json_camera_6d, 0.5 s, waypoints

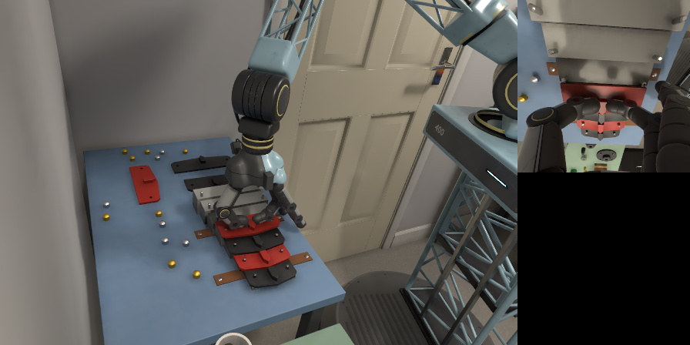R -17 108 781, -8 87 48, 90 -14 40, 8, tips 0 -18 157, 30 96 176, 0 13 159, -30 106 172. Camera 555, 11 -83 -54
{"arm": {"position": [-0.017, 0.108, 0.781], "rotation": [-0.419, -0.465, 0.780, 0.904, -0.139, 0.403], "gripper": 0.008, "thumb": [0.000, -0.018, 0.157], "index": [0.030, 0.096, 0.176], "middle": [0.000, 0.013, 0.159], "ring": [-0.030, 0.106, 0.172]}}

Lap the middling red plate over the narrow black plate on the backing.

{"arm": {"position": [-0.018, 0.113, 0.784], "rotation": [-0.419, -0.465, 0.780, 0.905, -0.139, 0.403], "gripper": 0.006, "thumb": [0.000, -0.018, 0.157], "index": [0.030, 0.096, 0.176], "middle": [0.000, 0.013, 0.159], "ring": [-0.030, 0.107, 0.171]}}
